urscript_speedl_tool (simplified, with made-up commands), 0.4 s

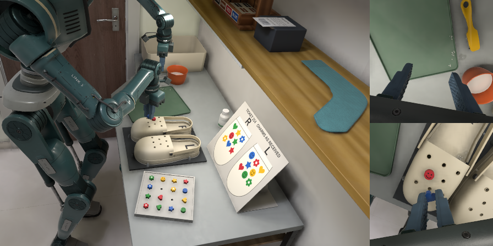R -66 752 1009, 0 100 0, 84 0 -55, 14. L -35 688 1319, 0 100 1, 3 -1 100, 60. Base. Camera 868, 6 61 79, 99 -10 0

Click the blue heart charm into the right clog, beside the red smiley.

right: speedl(in_tool([0.000, -0.001, 0.041, 0.00, 0.00, 0.00]), a=5)
right: rq_move(255)
left: speedl(in_tool([0.000, 0.000, 0.000, 0.00, 0.00, 0.00]), a=5)
left: rq_move(116)
set_base([0.000, 0.000, 0.000])
